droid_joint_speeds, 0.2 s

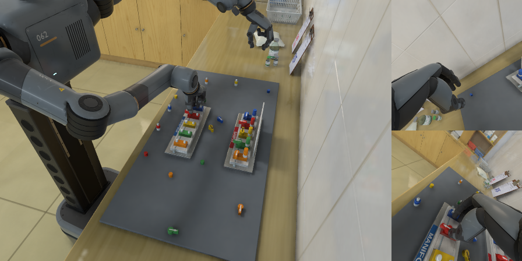R joints 69 12 -82 87 71 -45 -4, 433 233 74, 1 -2 -100, -3 100 -2, 26, tips 17 24 124, 25 66 124, 6 67 124, -13 40 67. L joints 68 100 -80 100 78 -42 39, 603 500 252, 0 1 -100, -98 -21 0, 30, tips 17 -24 123, 26 -70 125, 6 -70 125, -13 -40 67. Torso joints 699. Base. Camera 787 -545 755, -29 66 -69, 92 40 0

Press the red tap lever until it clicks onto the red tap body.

[0.02, 0.11, 0.04, 0.19, -0.09, -0.04, 0.17, 0.78, 0.000, 0.000, 0.000, 0.000, 0.000, 0.000, 0.000, 0.000, 0.000, 0.000, 0.000, 0.000, 0.00, 0.04, 0.00, 0.06, -0.03, -0.01, 0.04, 0.69, 0.000, 0.000, 0.000, 0.000, 0.000, 0.000, 0.000, 0.000, 0.000, 0.000, 0.000, 0.000, 0.000, 0.000, 0.000, 0.00]
